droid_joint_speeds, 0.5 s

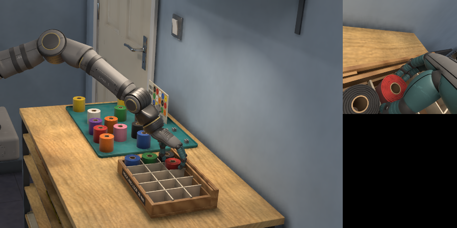R joints 6 61 -42 71 53 25 2, 595 -319 62, 17 11 -98, 53 -85 0, 51, tips 13 7 104, 18 70 105, 3 71 105. Torso joints 573. Base. Camera -74 -1741 803, 39 85 -35, 92 -39 7

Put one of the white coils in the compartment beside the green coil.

[-0.51, -0.30, -0.28, 0.47, -0.06, 0.02, 0.10, 0.28, 0.000, -0.004, 0.000, 0.000, 0.009, 0.000, 0.000, 0.005, 0.000, 0.001, 0.000, 0.000, 0.000]
